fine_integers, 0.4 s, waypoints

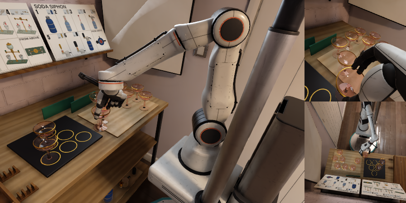R 536 133 178, 30 14 -94, 45 -90 1, 79, tips 21 13 176, 34 115 178, 9 112 178, -14 60 80, -31 60 73. Base. Camera -103 613 699, 51 -70 -50, -77 -63 11
53603,13260,17761,-29507,-6951,-4992,7944,2121,1291,17637,3380,11532,17799,859,11198,17790,-1436,5956,8029,-3127,5990,7264,0,0,0

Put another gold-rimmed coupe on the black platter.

56059,21098,17985,-27554,-11324,-4671,6495,2152,2535,17572,3272,10906,17713,862,10473,17600,-1428,6138,7933,-3075,5988,7245,2,0,0
